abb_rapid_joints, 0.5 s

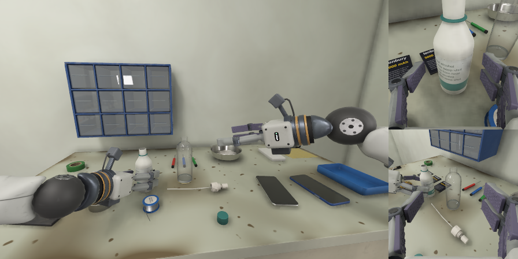R joints 113 63 111 104 105 38 -7, 540 -158 189, 65 71 -26, 74 -67 0, 89. L joints 136 41 58 108 24 33 93, 605 97 54, 85 -39 -35, -42 -91 0, 85. Torso joints 393. Camera 148 -12 306, 97 -12 -23, -12 -99 0
T_ROB_R: MoveAbsJ [112.7,63.4,111.3,104.3,105.4,37.8,-7.4], vmax, fine, tool0;
T_ROB_R: g_MoveTo 89.2;
T_ROB_L: MoveAbsJ [136.1,41.1,58.3,108.4,24.1,32.8,92.8], vmax, fine, tool0;
T_ROB_L: g_MoveTo 85.0;
Set_torso [392.9];

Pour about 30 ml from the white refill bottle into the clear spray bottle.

T_ROB_R: MoveAbsJ [112.6,63.4,111.3,104.3,105.6,37.8,-7.6], vmax, fine, tool0;
T_ROB_L: MoveAbsJ [134.3,38.7,58.9,104.5,23.7,31.6,93.1], vmax, fine, tool0;
T_ROB_L: g_MoveTo 45.0;
